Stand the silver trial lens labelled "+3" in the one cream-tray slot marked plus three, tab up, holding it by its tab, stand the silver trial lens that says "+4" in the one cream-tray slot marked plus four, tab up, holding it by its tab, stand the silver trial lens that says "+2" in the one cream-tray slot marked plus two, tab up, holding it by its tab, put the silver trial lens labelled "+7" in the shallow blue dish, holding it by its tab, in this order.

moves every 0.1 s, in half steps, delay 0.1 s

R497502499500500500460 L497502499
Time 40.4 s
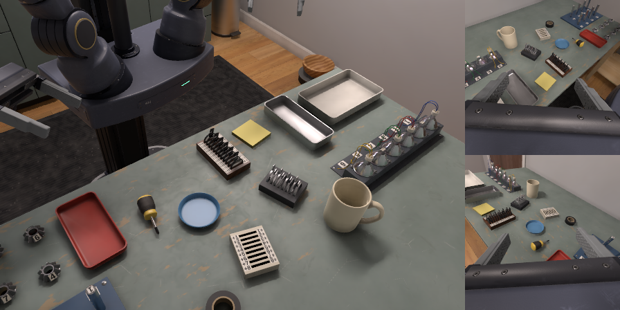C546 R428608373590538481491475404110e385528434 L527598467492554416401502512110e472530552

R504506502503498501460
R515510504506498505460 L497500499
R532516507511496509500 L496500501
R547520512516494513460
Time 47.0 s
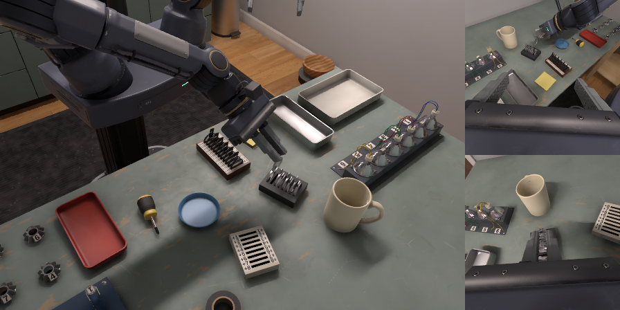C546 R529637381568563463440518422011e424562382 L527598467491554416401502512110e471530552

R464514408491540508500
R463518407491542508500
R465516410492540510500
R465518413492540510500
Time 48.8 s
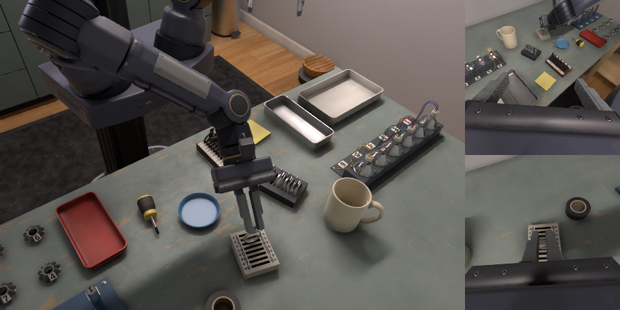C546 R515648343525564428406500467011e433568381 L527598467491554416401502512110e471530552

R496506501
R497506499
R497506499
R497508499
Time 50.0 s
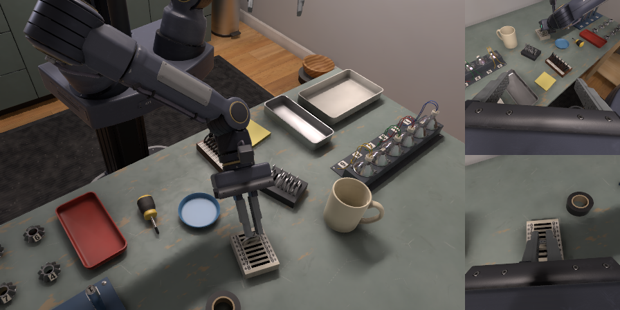C546 R515653343525564428406500467011e435571381 L527598467491554416401502512110e471530552

hold
R496504501500500500510
R497504502500500500509
hold
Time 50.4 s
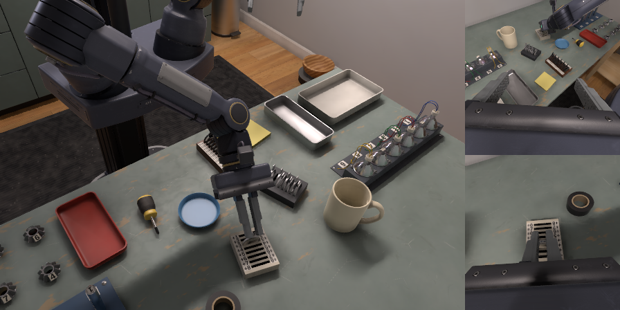C546 R515653343525564427406500467011e435571381 L527598467491554416401502512110e471530552

R497502499
hold
R497500499
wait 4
R497490502
R497478509
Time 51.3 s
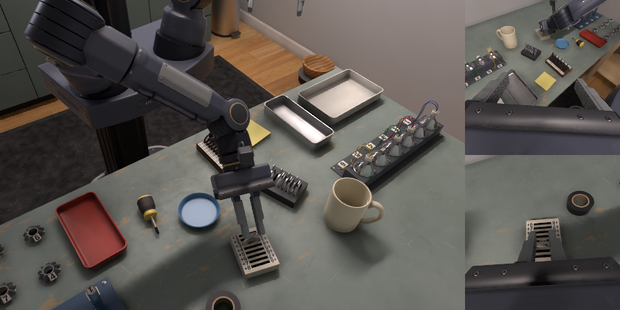C546 R515653343525564428406500467020e435571381 L527598467491554416401502512110e471530552

R507466524501492497500e492482506
R518464541504482495500e487480506
R534472554505472494500e489484505
R547490562507466493500
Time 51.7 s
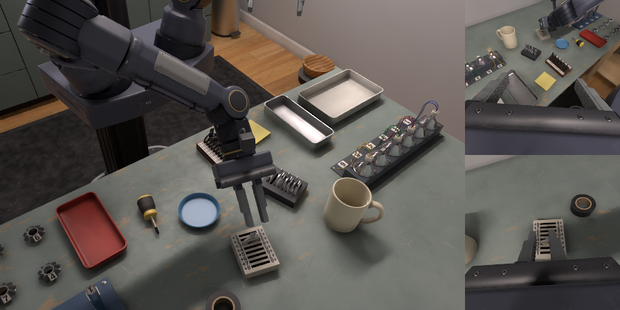C546 R516648346529564429407501464020e432567382 L527598467491554416401502512110e471530552

R555498567508462490500
R555500567508462490500
R554500569508460490500
R552500569508460490500
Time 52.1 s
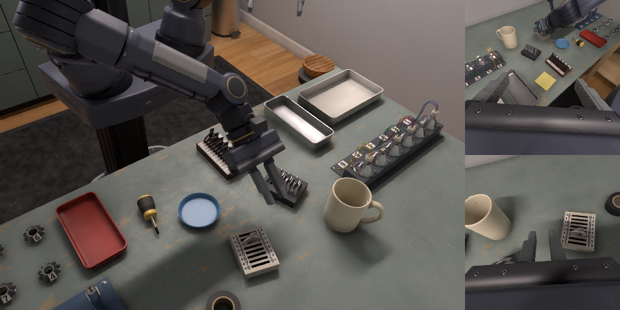C546 R528645361551565443421509440020e431567382 L527598467491554416401502512110e471530552

R547502562508464490500
R543506556506468491500
R530514537505478494500
R520518523504486495500
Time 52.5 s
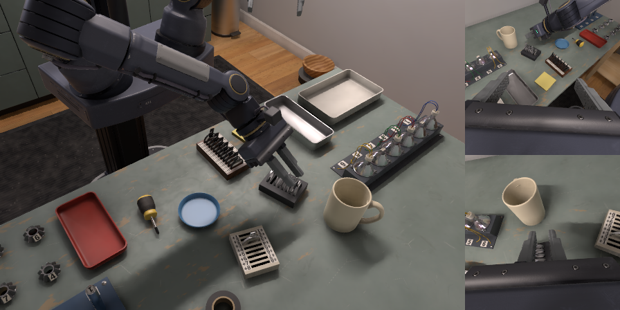C546 R539645374567564462439517422020e432570380 L527598467491554416401502512110e471530552

R508516509
R502512503
R500506500
hold
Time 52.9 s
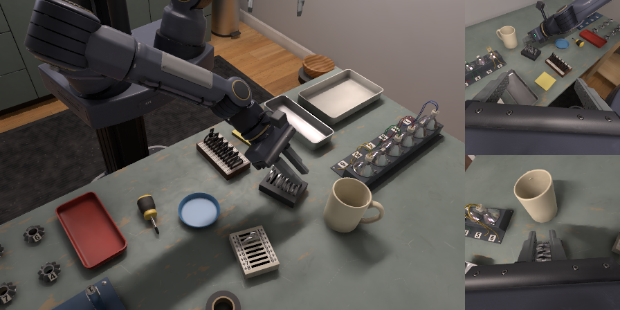C546 R542648377570563467445520419020e434573379 L527598467491554416401502512110e471530552

hold
hold
R497508499
R499514498
R501520497
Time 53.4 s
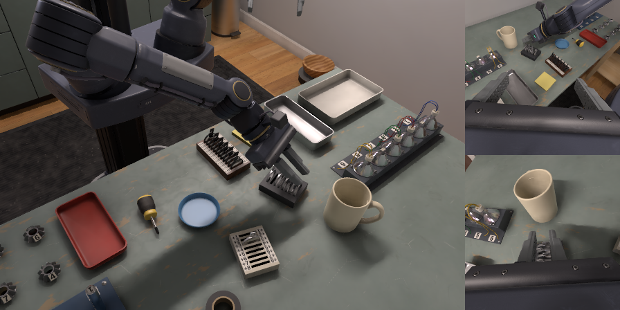C546 R543649377570563467445520419020e434573379 L527598467491554416401502512110e471530552

R502522496
R501520497
R499514498
hold
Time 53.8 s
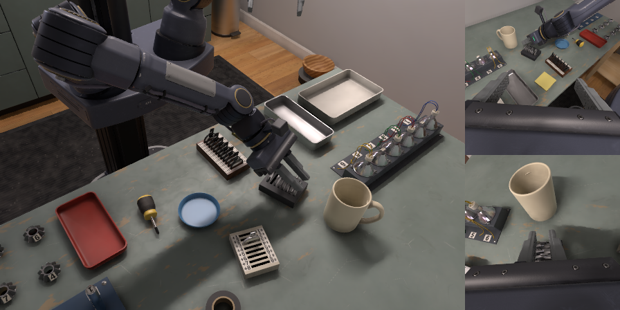C546 R543653376570563467444520419020e436577378 L527598467491554416401502512110e471530552

hold
R498502501
hold
R497502499500500500480
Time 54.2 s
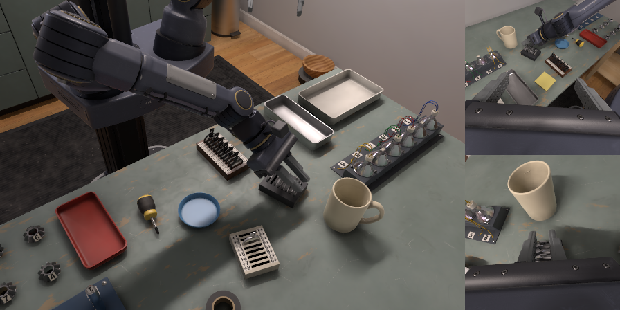C546 R544654376570563467445520419020e436577378 L527598467491554416401502512110e471530552

hold
hold
hold
hold
hold
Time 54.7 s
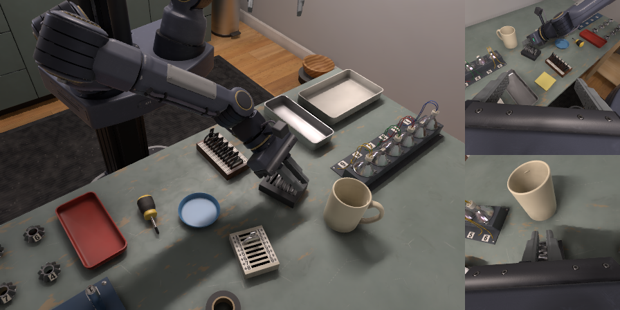C546 R544654376570563467444519419011e436577378 L527598467491554416401502512110e471530552

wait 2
R497490502
R497476502
R496456501
R492446496500502500500
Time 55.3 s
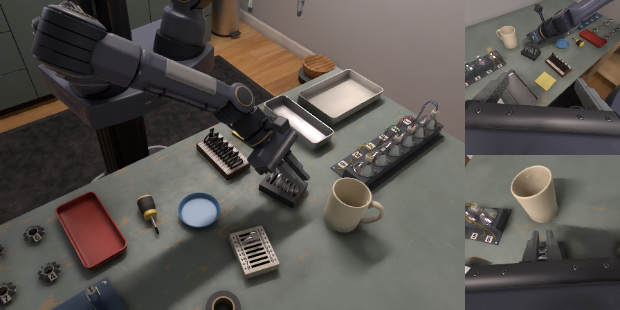C546 R544650376570563467444519419011e436575379 L527598467491554416401502512110e471530552

R479442476497512502500
R464452454496522505500
R452470436496530508500
R445484426494536509500
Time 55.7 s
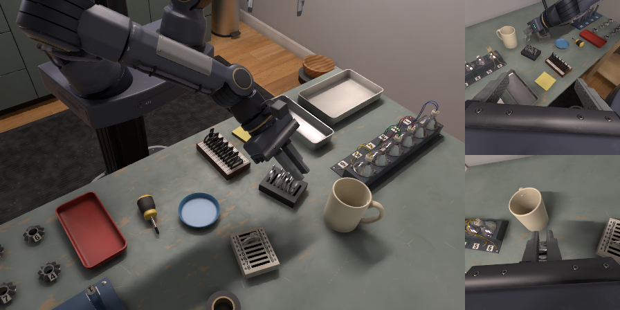C546 R539639370565564459436517425011e432566382 L527598467491554416401502512110e471530552

R442490426492538510500
R442492428492538510500
R441490427492538510500e502496503
R442492428491536508500
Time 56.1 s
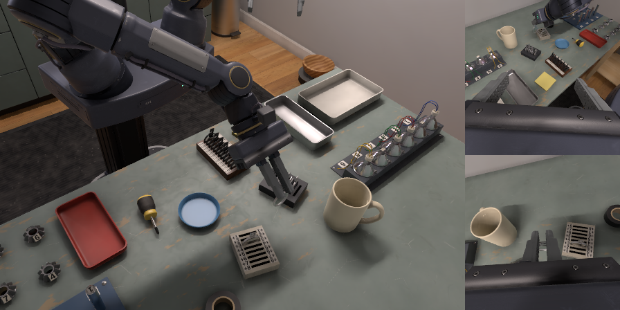C546 R528637355547565441418508444011e430562384 L527598467491554416401502512110e471530552

R442500428491536508500
R448512438493532507500
R465536459496522505500
R481556479499512503500
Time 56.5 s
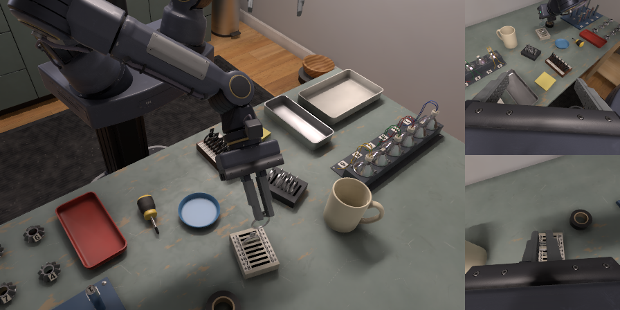C546 R517638341528564429406501465011e430562384 L527598467491554416401502512110e471530552

R492554496
R496540498
R497524499
R497514499
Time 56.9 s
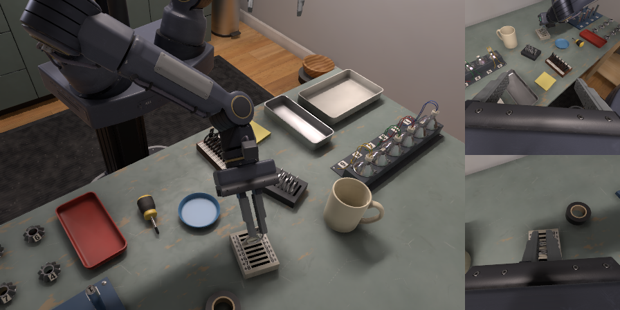C546 R516647340525565428405500468011e434567382 L527598467491554416401502512110e471530552

R497506502
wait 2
R497502499
hold
R496504498
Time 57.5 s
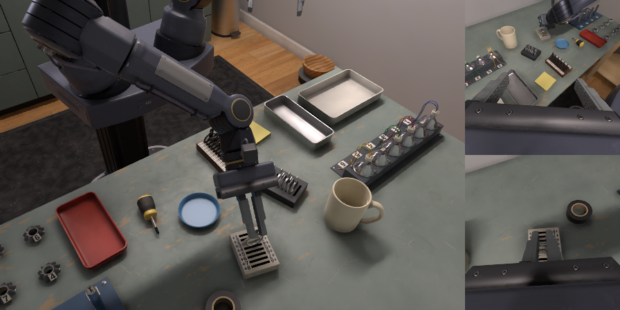C546 R516648340525565428405500467011e434568382 L527598467491554416401502512110e471530552

R496504498
R496506498
R497506499
R497506499
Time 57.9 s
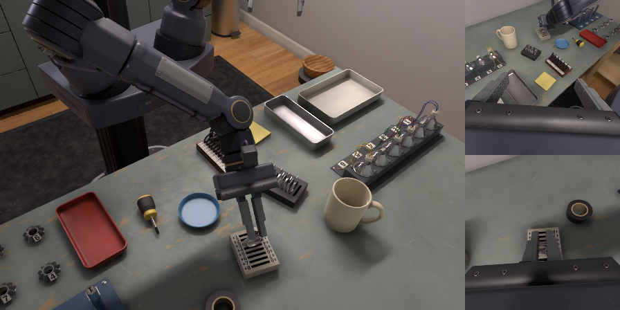C546 R516649340525565428405500467011e434569382 L527598467491554416401502512110e471530552

R497506499
R497506499
R497508499
R497510499
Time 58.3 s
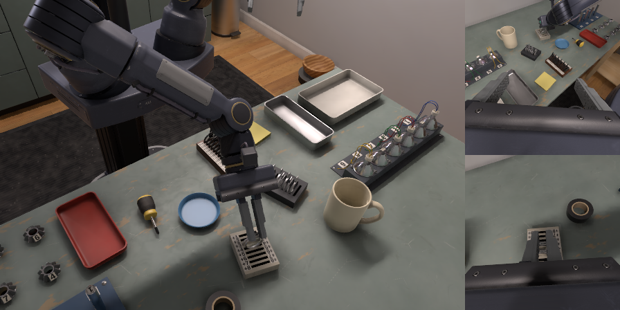C546 R516650340525565428405500467011e435569382 L527598467491554416401502512110e471530552

R497512499
R497512502
R497514502
R496512501
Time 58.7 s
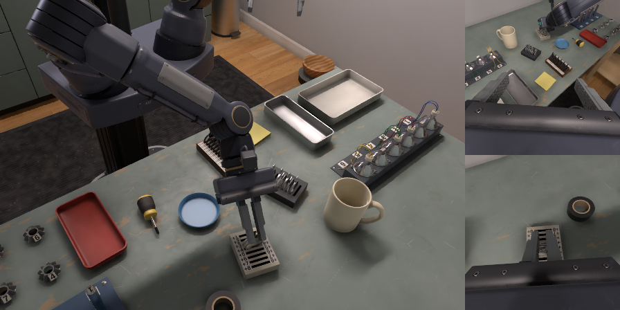C546 R516652340525565428405500467011e435570381 L527598467491554416401502512110e471530552

R497510499
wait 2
R497504499500500500510
R497504499500500500509
hold
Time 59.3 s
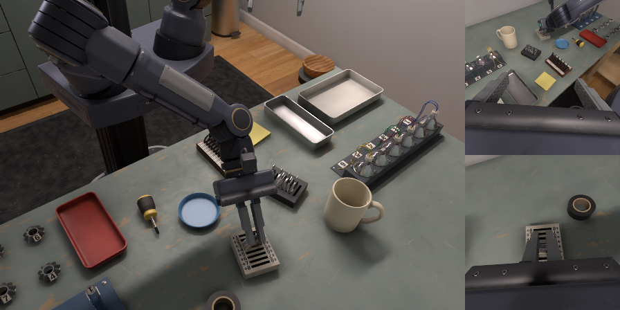C546 R516653340525564428405500467011e436571381 L527598467491554416401502512110e471530552

hold
hold
hold
hold
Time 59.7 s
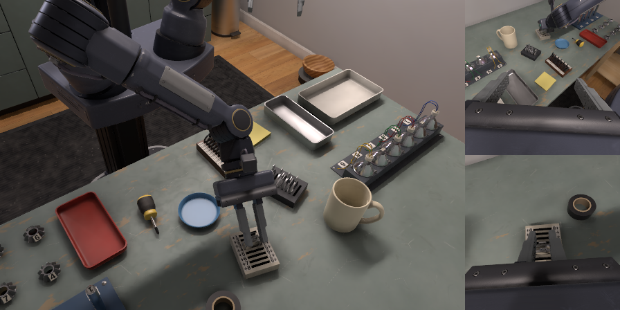C546 R516654339525565428405500467020e436572381 L527598467491554416401502512110e471530552

hold
R496488505
R495474511
R502456528501492497500
R510450544502484496500
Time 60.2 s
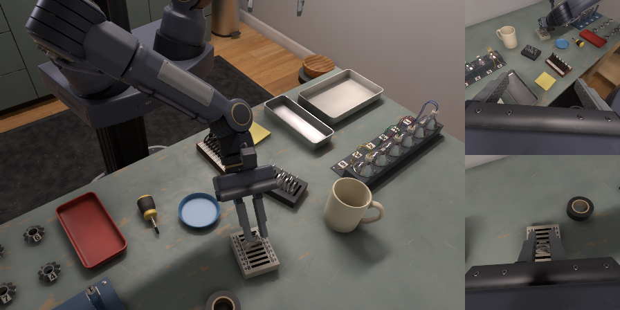C546 R516651340525564428405500467020e435570382 L527598467491554416401502512110e471530552

R524460564504474492500
R534482576506466491500
R541496581508462490500
R541500581508460490500
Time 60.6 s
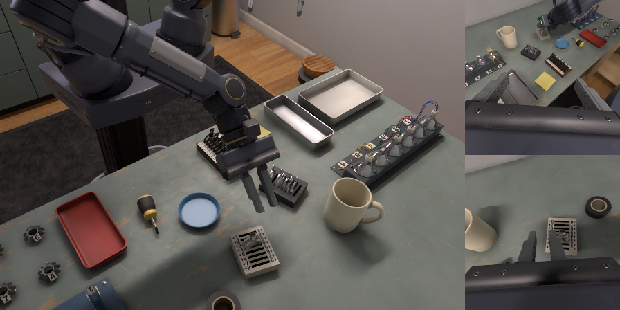C546 R521643352540565435412505452020e431563384 L527598467491554416401502512110e471530552

R542500583508460490500e496506493
R542502583508460490500
R537506576509464492500
R534512568509466492500
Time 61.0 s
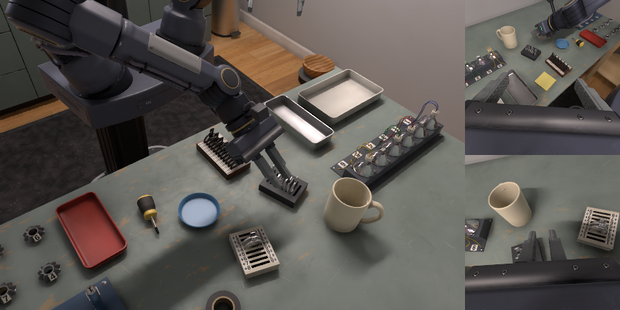C546 R531643371562564455432515428020e429564383 L527598467491554416401502512110e471530552

R528520549505476494500
R517526525502486496500
R508524509
R503516501
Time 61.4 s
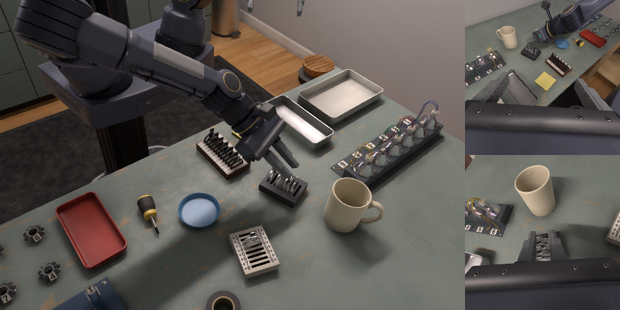C546 R537647380570563467445519419020e431568381 L527598467491554416401502512110e471530552

hold
R497504499
hold
hold
R497506499
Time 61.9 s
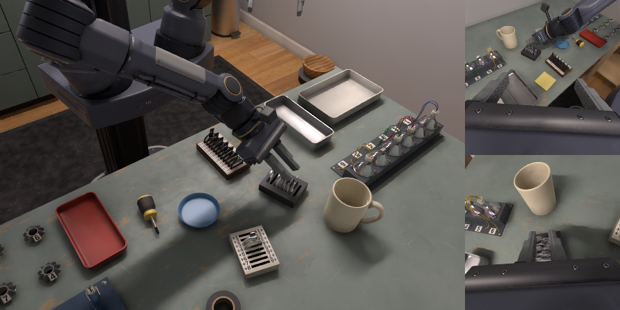C546 R538648380570563467445519419020e432570380 L527598467491554416401502512110e471530552

R499512498
R501518497
R502520499
R500518500
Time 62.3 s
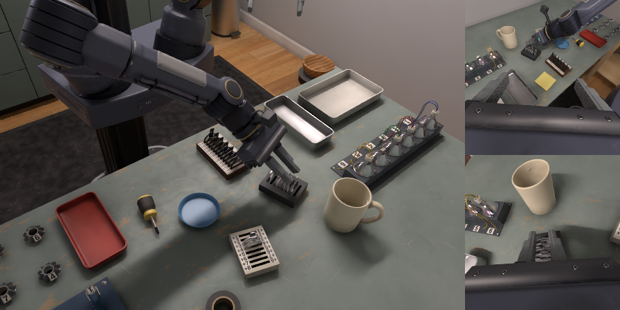C546 R538651379570563467445519419020e433572379 L527598467491554416401502512110e471530552

R499512498
R497508499
hold
hold
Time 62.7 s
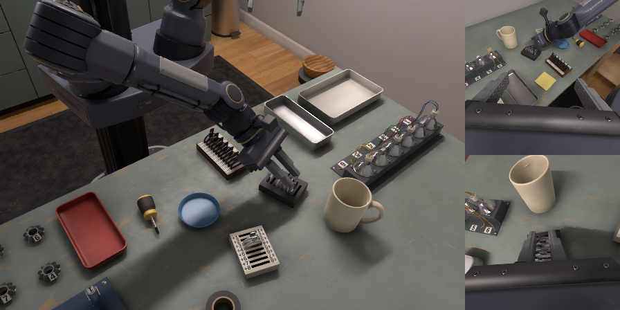C546 R539653379570563467445519419020e434574379 L527598467491554416401502512110e471530552

hold
R497500499500500500480
hold
hold
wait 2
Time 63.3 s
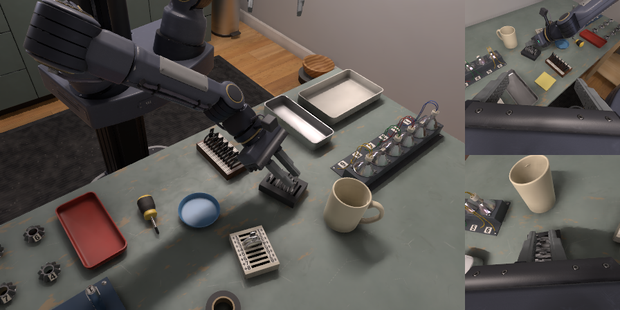C546 R539653379570563467445519419020e434574379 L527598467491554416401502512110e471530552

hold
hold
hold
hold
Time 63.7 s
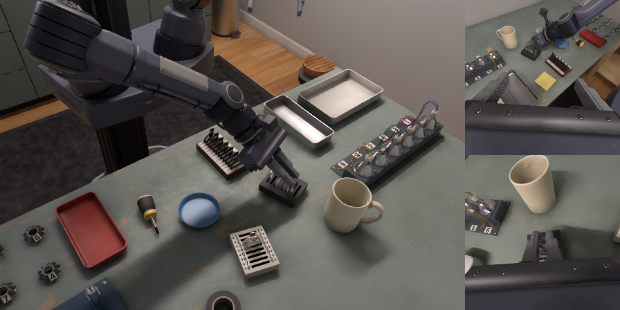C546 R539653379570563467445519419011e434574379 L527598467491554416401502512110e471530552

hold
R496492501
R496478501
R498458501
R495448496500502500500
R483448478498512501500
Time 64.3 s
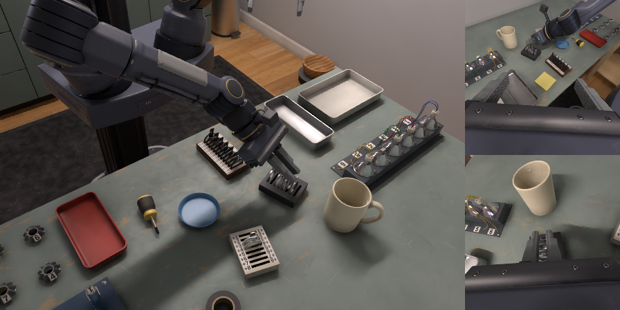C546 R539650379570563467445519419011e433570380 L527598467491554416401502512110e471530552

R466462458496522505500
R455480441493532507500
R448496431492536510500
R446506428492538510500
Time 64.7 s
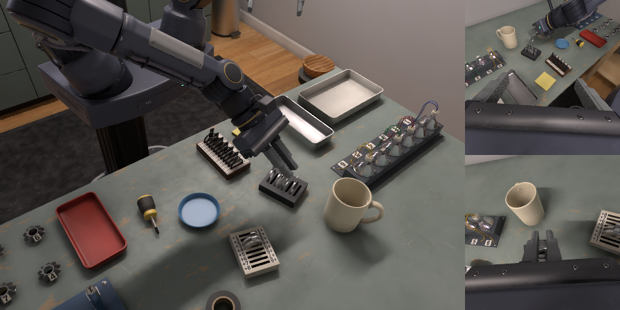C546 R533640372563564456434516427011e430562384 L527598467491554416401502512110e471530552

R446506428492540510500
R446506428492540510500
R447508432492538510500
R450514437493534507500
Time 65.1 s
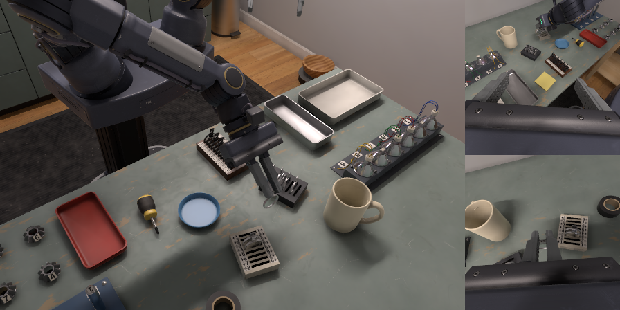C546 R523641357544565438415507447011e430561385 L527598467491554416401502512110e471530552

R458520449495530506500
R471526464496520505500
R483528482498510504500
R491524494498504501500
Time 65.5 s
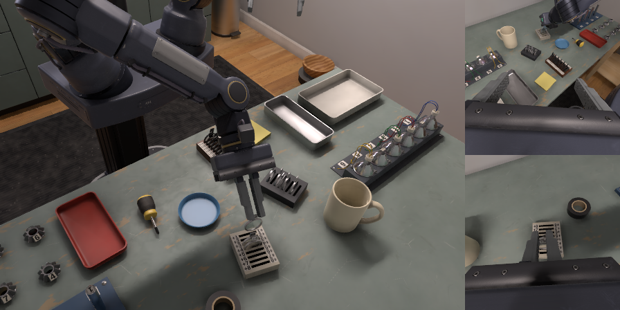C546 R515644346527565428406501466011e433563385 L527598467491554416401502511110e471530552

R496516498
hold
hold
hold
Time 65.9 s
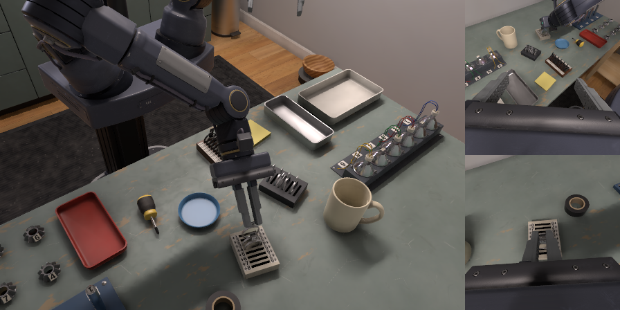C546 R514648345525564428405500467011e435565384 L527598467491554416401502512110e471530552

hold
R497504499
R497506499
R497508499
R496508501
R496508501
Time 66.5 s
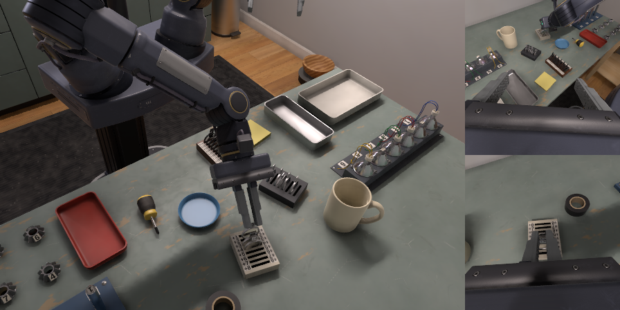C546 R514648345525564428405500467011e435566384 L527598467491554416401502512110e471530552

R497508499
R497510499
R497512499
R497512499
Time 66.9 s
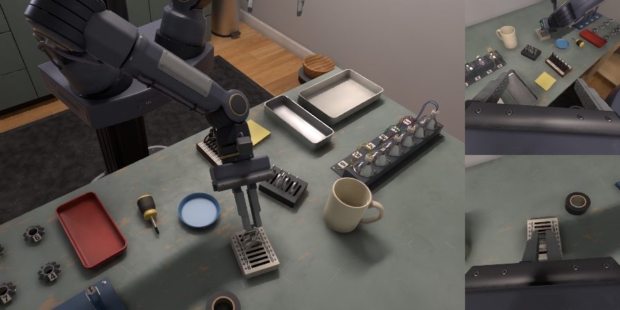C546 R514650345525564428405500467011e435566384 L527598467491554416401502512110e471530552

R497512499
R496512501
R496510501
hold
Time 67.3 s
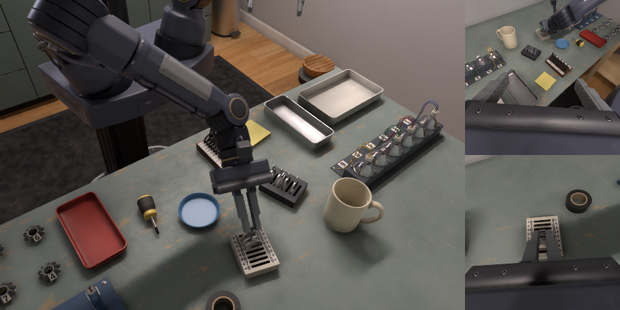C546 R514652345525564428405500467011e436568383 L527598467491554416401502512110e471530552

R498504501
hold
hold
R497504499502500499510
R497504499502500499509
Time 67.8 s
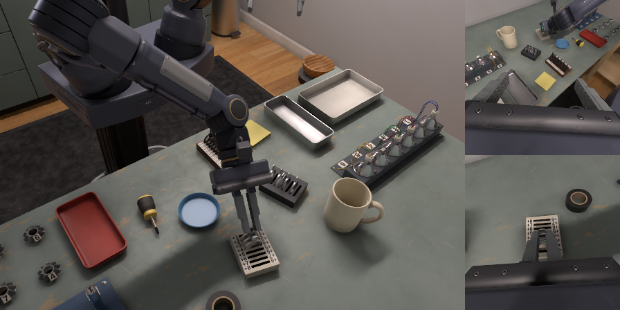C546 R514653345525564427405500468011e436568383 L527598467491554416401502512110e471530552

hold
hold
hold
hold
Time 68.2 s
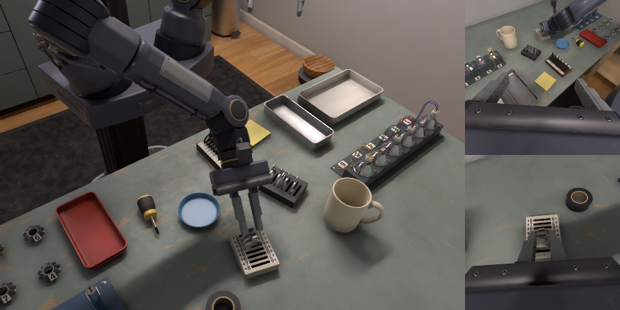C546 R514653345525565428405500468020e436568383 L527598467491554416401502512110e471530552

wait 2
R496488505
R498476511500498500500
R509464528496490501500
R520466544491480501500e503484512
